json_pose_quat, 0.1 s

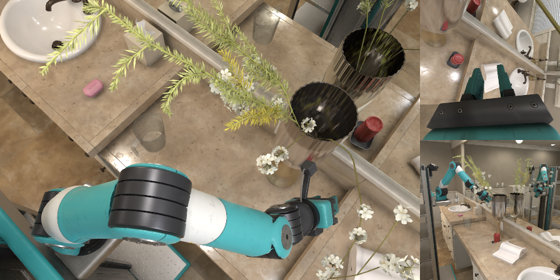R 640 -498 515, 71 -29 -64, 34 -65 68, 29. Camera 342 -399 1269, 29 26 -92, 66 -75 0
{"arm": {"position": [0.640, -0.498, 0.515], "rotation": [0.285, 0.852, 0.305, 0.317], "gripper": 0.029}}

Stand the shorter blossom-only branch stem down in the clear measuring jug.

{"arm": {"position": [0.647, -0.474, 0.536], "rotation": [0.214, 0.853, 0.302, 0.368]}}
